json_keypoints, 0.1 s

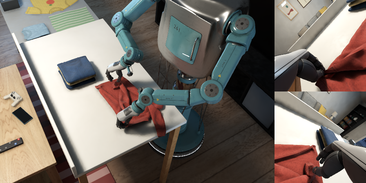R 417 -186 62, 0 -1 -100, 56 -83 1, 22, tips 15 29 125, 21 65 126, 4 65 125. L 548 58 27, -1 0 -100, -93 36 0, 0, tips 13 -48 121, 21 -55 125, 5 -57 125. Base. Camera 1027 643 1171, -45 -47 -76, -75 66 3
{"right": {"points": [416.4, -185.6, 182.0, 405.1, -169.2, 61.9, 428.1, -203.7, 62.1], "thumb": [15.0, 28.6, 124.7], "index": [21.1, 65.1, 125.7], "middle": [4.0, 65.1, 125.4]}, "left": {"points": [549.2, 58.2, 146.8, 539.1, 61.4, 26.8, 557.8, 54.3, 26.7], "thumb": [13.0, -47.5, 120.9], "index": [20.9, -54.9, 124.5], "middle": [5.1, -56.5, 125.2]}, "base": [0.0, 0.0, 0.000]}

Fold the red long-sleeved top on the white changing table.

{"right": {"points": [418.6, -185.7, 191.0, 405.8, -169.0, 70.9, 431.8, -203.9, 71.1], "thumb": [15.2, 28.5, 124.7], "index": [21.1, 66.1, 125.7], "middle": [4.0, 66.1, 125.4]}, "left": {"points": [549.3, 58.2, 146.8, 539.2, 61.4, 26.8, 557.9, 54.3, 26.7], "thumb": [19.5, -75.2, 104.7], "index": [19.6, -32.4, 113.2], "middle": [5.0, -43.8, 118.3]}, "base": [0.1, 0.2, 0.000]}
